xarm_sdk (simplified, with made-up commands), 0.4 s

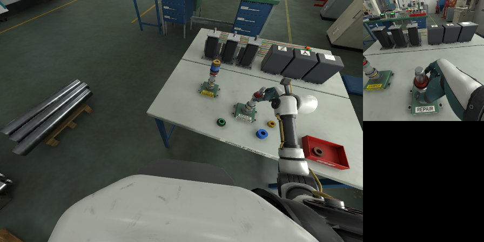R 568 -373 176, 37 52 -77, 82 -58 0, 37, tips 15 11 124, 15 82 125, 6 43 72, -10 41 62, -22 40 56. Base. Camera 58 3 693, 50 6 -86, 11 -99 0
arm.set_servo_cartesian([568.0, -373.2, 176.4, -179.9, -39.8, 54.7])
arm.set_gripper_position(325)
arm.move_thumb(15.1, 10.9, 124.3)
arm.move_index(14.9, 81.9, 125.5)
arm.move_middle(6.4, 43.4, 72.2)
arm.move_ring(-9.9, 41.0, 62.2)
arm.move_little(-21.6, 39.8, 56.1)
base.move(0.0, 0.0, 0.0)

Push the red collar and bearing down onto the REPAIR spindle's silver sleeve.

arm.set_servo_cartesian([568.5, -373.5, 178.4, -179.9, -39.8, 54.7])
arm.set_gripper_position(317)
arm.move_thumb(15.3, 12.0, 124.3)
arm.move_index(14.8, 82.1, 125.5)
arm.move_middle(6.4, 43.6, 73.6)
arm.move_ring(-9.8, 40.7, 65.6)
arm.move_little(-21.4, 39.5, 59.0)
base.move(0.2, 0.1, 0.0)
